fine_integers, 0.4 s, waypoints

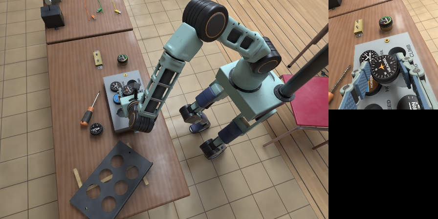R 520 -191 126, -10 -82 -56, -99 13 0, 52. Base. Camera 630 289 874, -25 -39 -89, -89 45 6
51988,-19071,12612,15048,-17165,8080,5219,0,0,0

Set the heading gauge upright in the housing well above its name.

49250,-18797,11335,13076,-18348,7043,4307,0,2,0
